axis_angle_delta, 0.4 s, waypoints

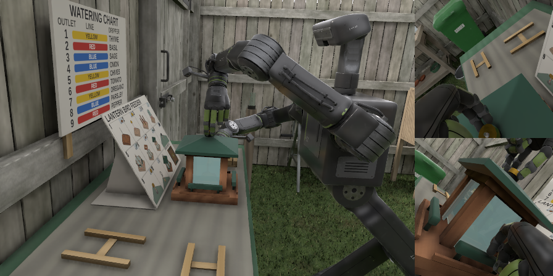R 408 -111 868, 23 53 -81, 33 75 58, 25, tips 16 19 107, 16 75 107, 6 43 74, -10 41 66, -21 39 60. L 417 -4 1033, 1 -2 -100, -2 -100 2, 26, tips 15 -22 124, 24 -66 125, 6 -62 126, -10 -40 66, -22 -39 60. Base. Camera 415 971 1271, 1 -97 -26, -100 -2 4

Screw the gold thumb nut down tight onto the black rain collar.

right position: -0.1 -0.2 -1.0; rotation: -0.85 0.51 0.14 1.1; gripper: 1.0; thumb: 0.0 0.0 0.0; index: 0.1 -0.9 0.1; middle: 0.0 0.0 0.0; little: 0.0 0.0 0.0
left position: 0.2 0.0 -0.1; rotation: 0.00 0.00 -1.00 27.4; gripper: 0.9; thumb: 0.0 -1.1 -0.2; index: 0.0 0.6 -0.1; middle: 0.0 0.5 -0.2; ring: 0.0 0.0 -0.5; little: 0.1 -0.1 -0.4
base: 0.0 0.0 0.0
